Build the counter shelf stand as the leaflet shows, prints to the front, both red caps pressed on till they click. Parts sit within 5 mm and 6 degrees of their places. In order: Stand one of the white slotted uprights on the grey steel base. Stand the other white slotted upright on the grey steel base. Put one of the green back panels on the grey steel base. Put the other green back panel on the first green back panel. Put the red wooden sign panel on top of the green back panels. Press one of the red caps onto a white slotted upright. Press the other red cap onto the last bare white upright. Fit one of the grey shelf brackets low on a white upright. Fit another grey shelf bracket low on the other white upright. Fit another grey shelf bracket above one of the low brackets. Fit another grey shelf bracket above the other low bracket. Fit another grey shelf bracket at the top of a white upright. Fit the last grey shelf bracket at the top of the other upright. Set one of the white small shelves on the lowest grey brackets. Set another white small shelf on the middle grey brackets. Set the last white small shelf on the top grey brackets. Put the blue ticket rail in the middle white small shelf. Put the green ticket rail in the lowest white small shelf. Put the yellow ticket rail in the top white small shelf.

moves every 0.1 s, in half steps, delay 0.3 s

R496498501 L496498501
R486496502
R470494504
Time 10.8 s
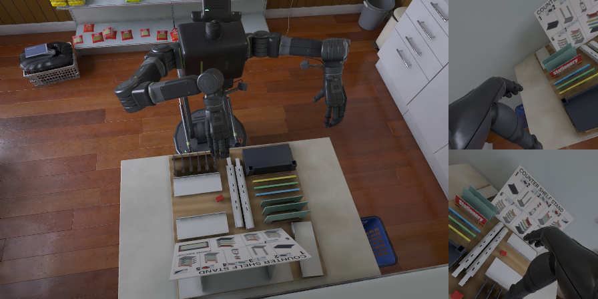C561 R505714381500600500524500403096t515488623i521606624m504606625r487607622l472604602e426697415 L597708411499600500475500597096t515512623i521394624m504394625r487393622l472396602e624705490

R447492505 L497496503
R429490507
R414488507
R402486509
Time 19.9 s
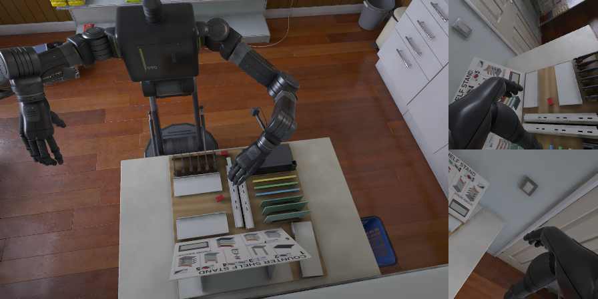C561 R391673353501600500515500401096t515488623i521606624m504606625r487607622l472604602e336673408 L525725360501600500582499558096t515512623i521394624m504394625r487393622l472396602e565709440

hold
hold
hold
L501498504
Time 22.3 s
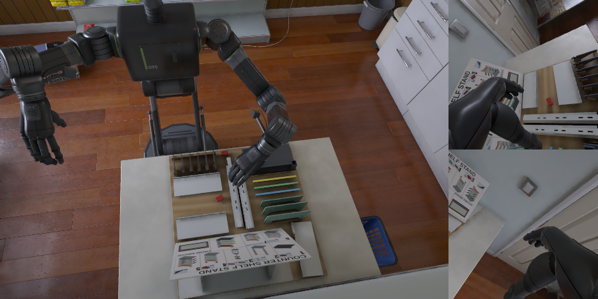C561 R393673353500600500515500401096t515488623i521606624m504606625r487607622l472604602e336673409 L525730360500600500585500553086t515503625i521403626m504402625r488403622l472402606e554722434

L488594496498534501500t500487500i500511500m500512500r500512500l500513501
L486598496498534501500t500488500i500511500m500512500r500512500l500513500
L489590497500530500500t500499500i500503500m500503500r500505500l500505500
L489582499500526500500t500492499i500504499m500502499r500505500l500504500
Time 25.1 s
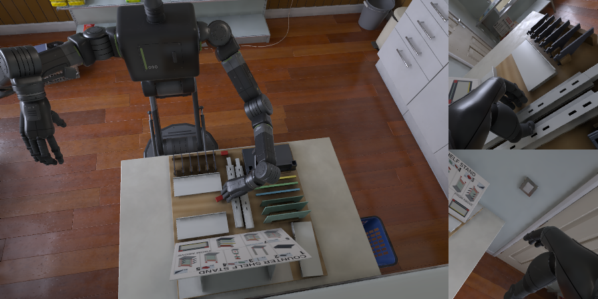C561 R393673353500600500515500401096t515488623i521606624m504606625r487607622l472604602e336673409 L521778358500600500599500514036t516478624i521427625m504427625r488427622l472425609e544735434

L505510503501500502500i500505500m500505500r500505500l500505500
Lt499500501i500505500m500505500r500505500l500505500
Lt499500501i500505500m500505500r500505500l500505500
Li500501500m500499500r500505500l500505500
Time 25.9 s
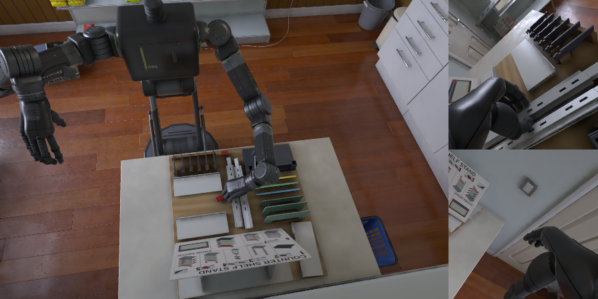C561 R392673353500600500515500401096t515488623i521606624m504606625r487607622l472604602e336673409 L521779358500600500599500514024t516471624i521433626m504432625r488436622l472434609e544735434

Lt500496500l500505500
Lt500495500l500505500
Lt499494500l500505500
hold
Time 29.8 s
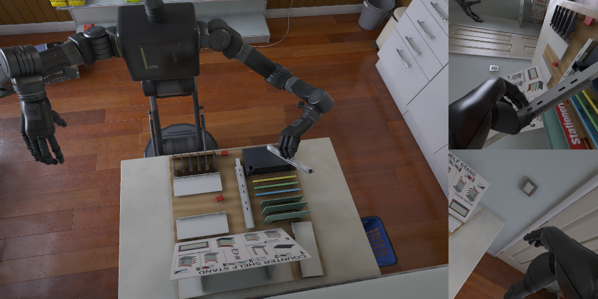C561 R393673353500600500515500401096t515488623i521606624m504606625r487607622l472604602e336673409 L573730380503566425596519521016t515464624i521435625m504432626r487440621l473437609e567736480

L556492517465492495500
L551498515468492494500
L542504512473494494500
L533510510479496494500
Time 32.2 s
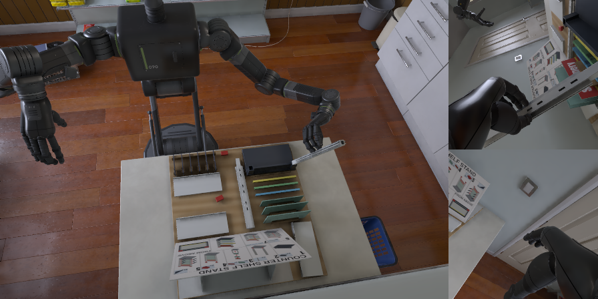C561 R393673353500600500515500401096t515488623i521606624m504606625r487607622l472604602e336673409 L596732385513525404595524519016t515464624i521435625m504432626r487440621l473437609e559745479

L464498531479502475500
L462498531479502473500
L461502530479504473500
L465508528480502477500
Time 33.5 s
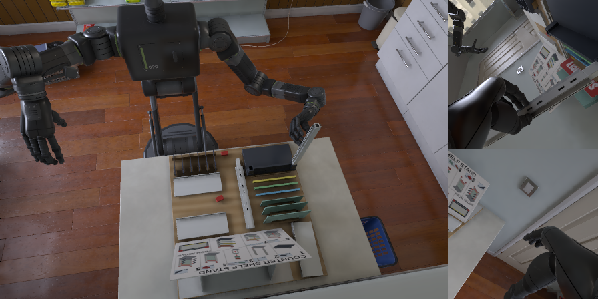C561 R393673353500600500515500401096t515488623i521606624m504606625r487607622l472604602e336673409 L586733394513500401599501513016t515464624i521435625m504432626r487439621l473437609e547756486

L500520500
L498514501
L498508501
L498504501
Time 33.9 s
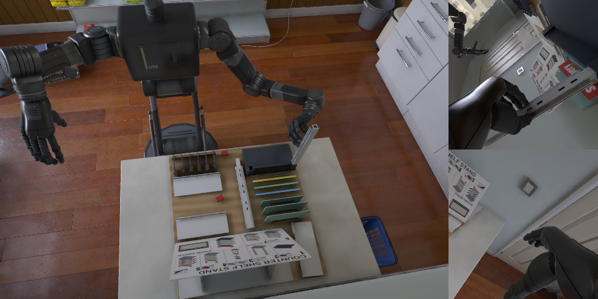C561 R393673353500600500515500401096t515488623i521606624m504606625r487607622l472604602e336673409 L586738394512498401599502512016t515464624i521435625m504432626r487439621l473437609e545757486

hold
hold
L499502498t502484494i500508498m500505498r501500500l499499500
Lt501497498i500501499m500500499r500494500l499493500
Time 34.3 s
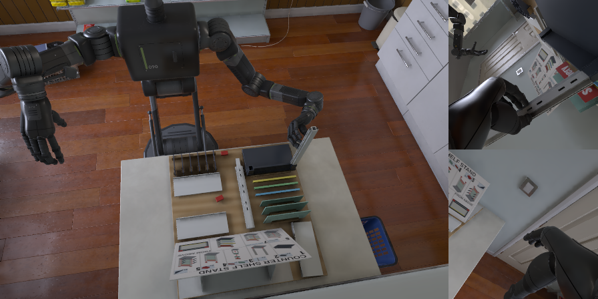C561 R393673354500600500515500401096t515488623i521606624m504606625r487607622l472604602e336673409 L586740394512498401599502512016t515464624i521435625m504432626r487439621l473437609e544757486

Lt500512500i500493500m500495500r500489500l500489500
Lt501518500i500490500m500494499r500490500l500488500
Lt500518501m500494500r500491500
L500498500499500498500t500509500l500496500
hold
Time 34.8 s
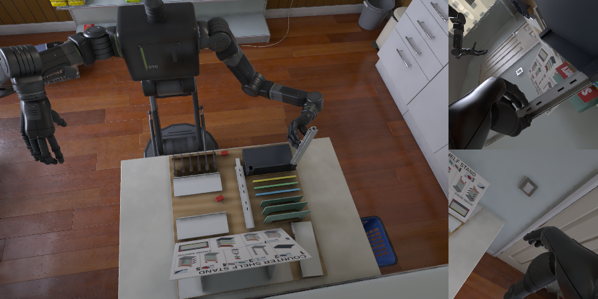C561 R393673353500600500515500401096t515488623i521606624m504606625r487607622l472604602e336673409 L586740394512498401599502512030t515473624i521429625m504427625r488430621l472426609e544757486

hold
L498496501r500499500
hold
hold
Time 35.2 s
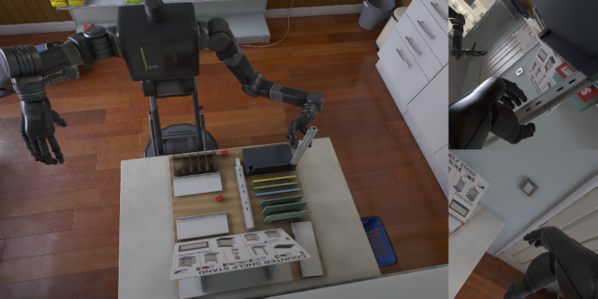C561 R393673353500600500515500401096t515488623i521606624m504606625r487607622l472604602e336673409 L586740394512498401599501512043t515482624i521424625m504424625r487425621l472422609e544757486

hold
hold
hold
L500500500
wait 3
L499498509
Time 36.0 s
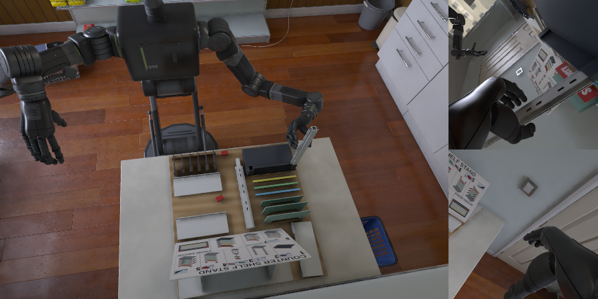C561 R393673353500600500515500401096t515488623i521606624m504606625r487607622l472604602e336673409 L586740394512498401599501512043t515482624i521424625m504424625r487424621l472422609e544757486

L497498518
L495498529
L492498540
L492500551
L489500556r500501500l500501500e485506545
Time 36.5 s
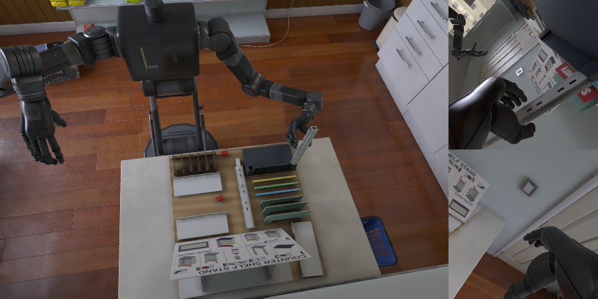C561 R393673353500600500515500401096t515488623i521606624m504606625r487607622l472604602e336673409 L586740396512498401599501512043t515482624i521424625m504424625r487424621l472422609e544758488

L483502545507500502500t500495500i500502500m500501500
L475506527513498502500t500499500i500501500
L466510499522498503500t500495500i500503500m500502500
L457516478531498505500t500501500i501500500m500501500
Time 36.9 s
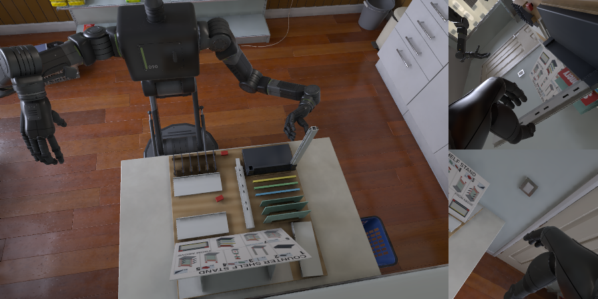C561 R393673353500600500515500401096t515488623i521606624m504606625r487607622l472604602e336674408 L584740407513498401599501513043t515482624i521424625m504424625r487424621l472423609e541759496

L451520461538498506500
L447522454540496506500i500499500
L445520449540496506500
L443518449542498505500t500501500
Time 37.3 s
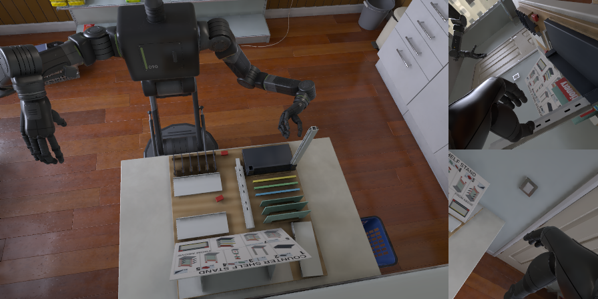C561 R393673354500600500515500401096t515488623i521606624m504606625r487607622l472604602e336673408 L577744406514516402599501514038t515479624i521426625m504426625r487425621l472423609e540759500

L443516449542498505500
L444518451542498505500
L442516452540498506500
L442514452540500506500
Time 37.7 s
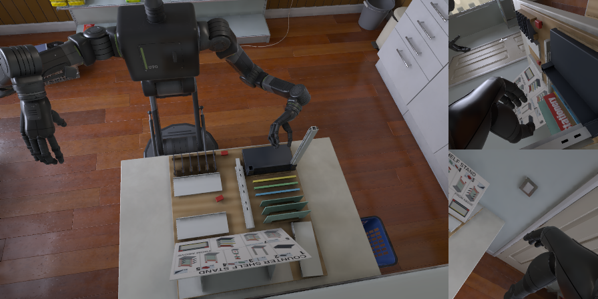C561 R393673354500600500515500401096t515488623i521606624m504606625r487607622l472604602e336673408 L566749396515544411599501517040t515480624i521426625m504426625r487425621l472423609e546755498

L442514452540500508500
L446516452542500507500
L450514451542500507500
L455514452540500506500
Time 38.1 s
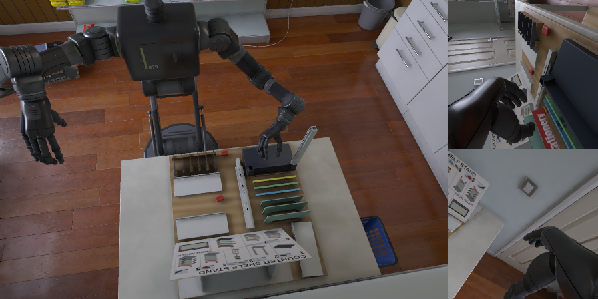C561 R393673353500600500515500401096t515488623i521606624m504606625r487607622l472604602e336673408 L554754387514568428598499518040t515481624i521426625m504426625r487425621l472423609e554750488

L456514449540502508500e496480398
L457514447540502508500
L462516443540502508500
L465518444539502508500
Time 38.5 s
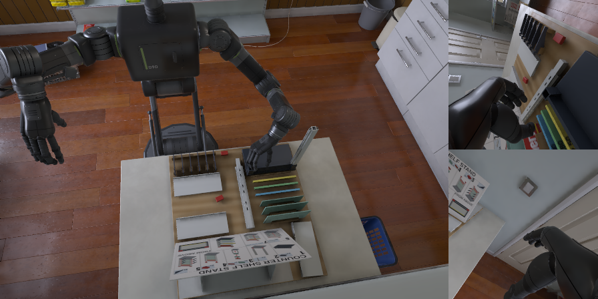C561 R393673353500600500515500401096t515488623i521606624m504606625r487607622l472604602e336673408 L544758378511586451598498518040t515481624i521426625m504426625r487425621l472423609e558745469

L470520447537502509500
L472524448534502508500
L477528455532502506500
L482532464525502505500
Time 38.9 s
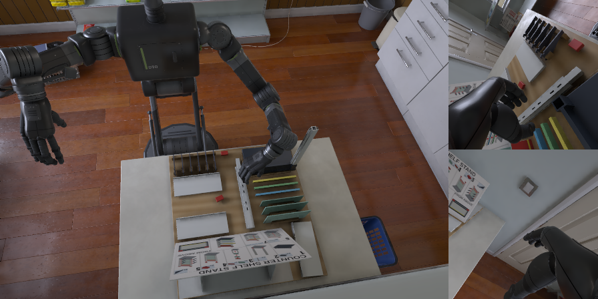C561 R393673353500600500515500401096t515488623i521606624m504606625r487607622l472604602e336673409 L537762368506596474599499516040t515481624i521426625m504426625r487425621l472423609e554741453

L488532477516500503500
L492530488509500501500
L497518497
hold
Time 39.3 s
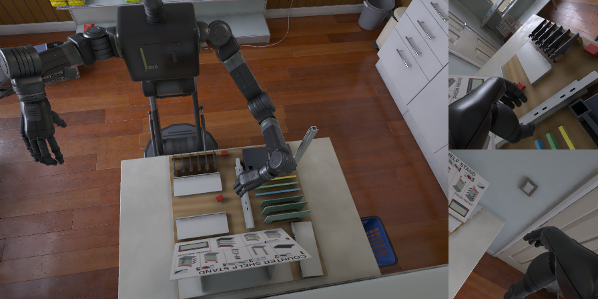C561 R393673353500600500515500401096t515488623i521606624m504606625r487607622l472604602e336673409 L532769359500600498599500514040t515481624i521426625m504426625r487425621l472423609e545733433

hold
hold
hold
hold
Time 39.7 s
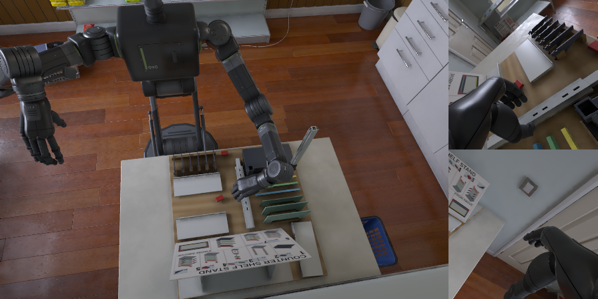C561 R393673353500600500515500401096t515488623i521606624m504606625r487607622l472604602e336673409 L531773358500600500599500514040t515481624i521426625m504426625r487425621l472423609e544733432

L503498503
hold
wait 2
L500506500
L502514499501500502500
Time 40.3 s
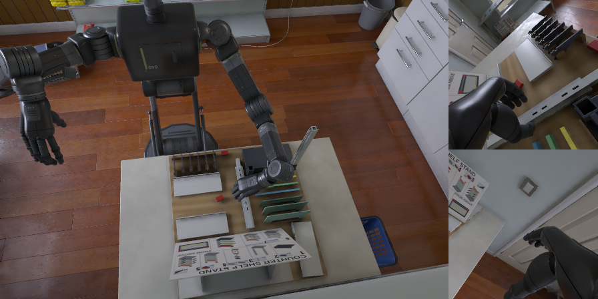C561 R393673353500600500515500401096t515488623i521606624m504606625r487607622l472604602e336673409 L531773358500600500599500515040t515481624i521426625m504426625r487425621l472423609e544733432

L502526499
L502532499498498501500
L501530502
L501520502
L501510502500500500500
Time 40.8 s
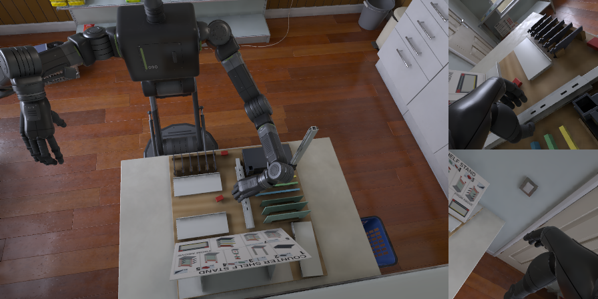C561 R393673353500600500515500401096t515488623i521606624m504606625r487607622l472604602e336673409 L532777358499600500599501515040t515481624i521426625m504426625r487425621l472423609e543733432

hold
hold
hold
Lt500495500i500505500m500505500r500505500l500505500
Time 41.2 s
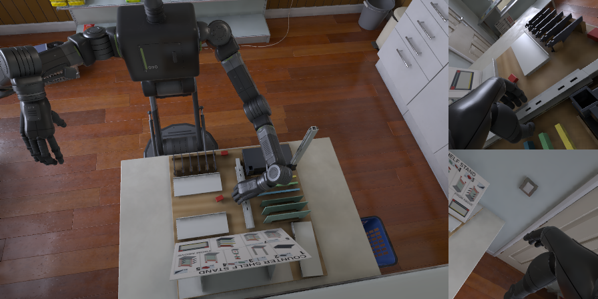C561 R393673353500600500515500401096t515488623i521606624m504606625r487607622l472604602e336673409 L532781358499600500599501515040t515481624i521426625m504426625r487425621l472423609e542734432

hold
L501500502i500505500m500505500r500505500l500505500
Lt500496500i500505500m500505500r500505500l500505500
Li500502500m501500500l500505500
L501498502t501500500m500501500r500506500l500505500
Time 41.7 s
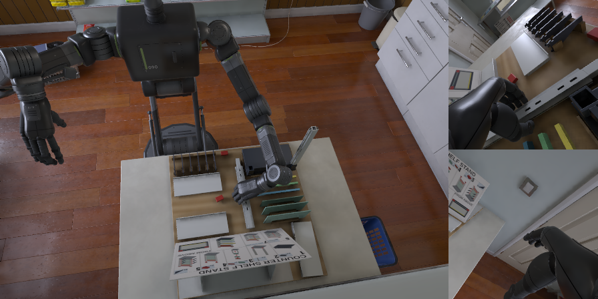C561 R393673353500600500515500401096t515488623i521606624m504606625r487607622l472604602e336673409 L532781358499600500599501515031t515476624i521430625m504430625r487430621l472428609e542734432

Lt501492498i500504499m500502499r500501500
L501498502t501484496i500508498m500505498r500502499
Lt501480494i500510497m500505498r500503499
Lt501481495
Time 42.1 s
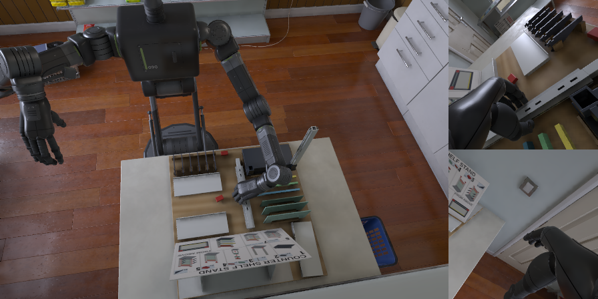C561 R393673353500600500515500401096t515488623i521606624m504606625r487607622l472604602e336673409 L532781358499600500599501515029t515476624i521432625m504432625r487432622l472434609e542734432

Lt501481495i500510498m500506499r501503499l500501500
hold
hold
Li499510497
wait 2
L501492502
L501486502
L501474502
L501464502
L501448502
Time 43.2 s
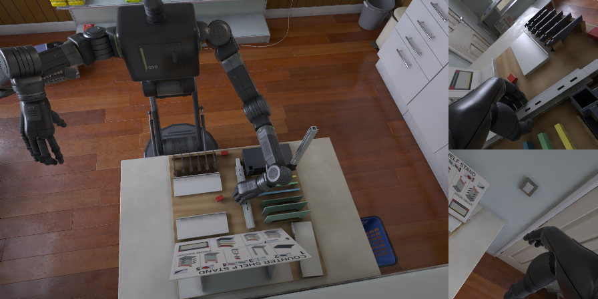C561 R393673353500600500515500401096t515488623i521606624m504606625r487607622l472604602e336673409 L532781358499600500599501515027t515475624i521433625m504433626r488433621l472435609e543734432

L501440502r500501500
L501440504496498501500
L501446508490498501500
L500452513481496500500
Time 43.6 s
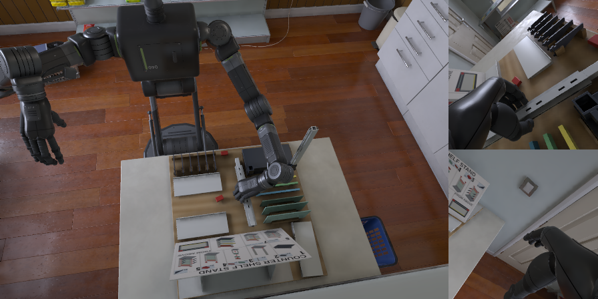C561 R393673353500600500515500401096t515488623i521606624m504606625r487607622l472604602e336673409 L532773358499600500599501515027t515475624i521433625m504433626r488433621l472435609e544732432

L504454518474494498500
L505456522468494500500
L506456523464492499500
L506456525462492500500
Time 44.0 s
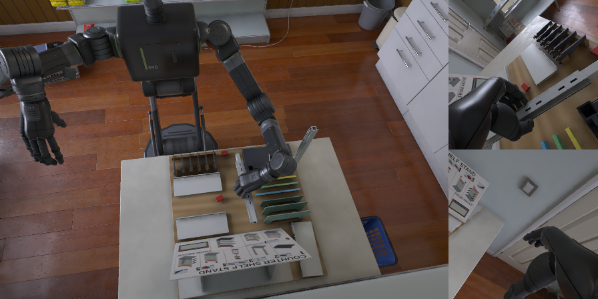C561 R393673353500600500515500401096t515488623i521606624m504606625r487607622l472604602e336673409 L532763359499600490598502517027t515475624i521433625m504433626r488432621l472435609e548735438

L509456527460492500500
L513456527462494500500
L516454529461494498500
L520450529461494498500
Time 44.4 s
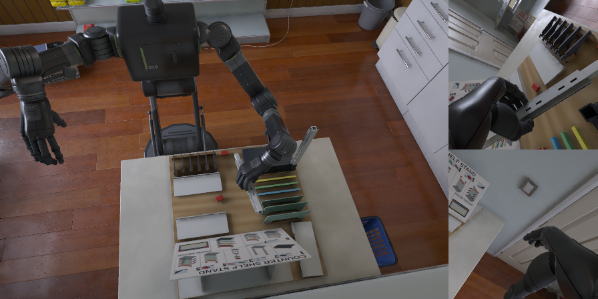C561 R393673353500600500515500401096t515488623i521606624m504606625r487607622l472604602e336673409 L533754362501594466597507522027t515474624i521433625m504433626r488432621l472435609e553741451

L523448530461494498500
L525448530461494498500
L525450530461494498500
L522454529461496498500
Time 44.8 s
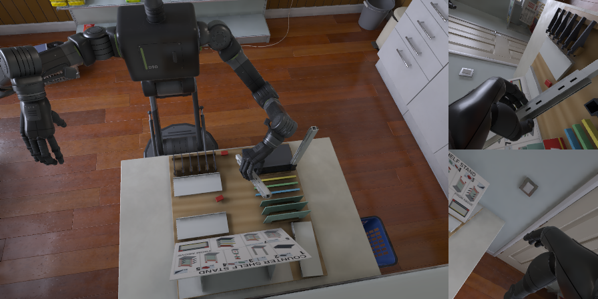C561 R393673353500600500515500401096t515488623i521606624m504606625r487607622l472604602e336673409 L537744367504581442597512523027t515474624i521433625m504433626r488432621l472435609e555746464

L521456527461496496500e478530541
L521460525461496496500e470532537
L522466522463494495500
L519474519465496497500
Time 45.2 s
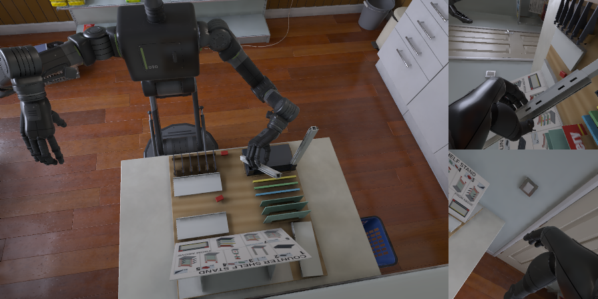C561 R393673353500600500515500401096t515488623i521606624m504606625r487607622l472604602e336673409 L542734371508562422596517523027t515474624i521433625m504433626r488432621l472435609e552750474

L516482516470496497500
L513490515474496498500
L510500511479496499500
L507510508485498499500
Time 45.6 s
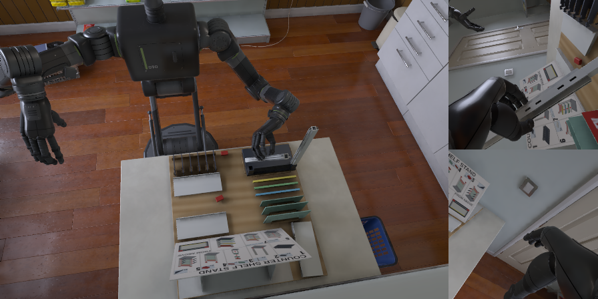C561 R393673353500600500515500401096t515488623i521606624m504606625r487607622l472604602e336673409 L546727375512540409596520521027t515474624i521433625m504433626r488432621l472435609e546756480

L504516505491500499500
L501512502496500499500
L500506500
hold
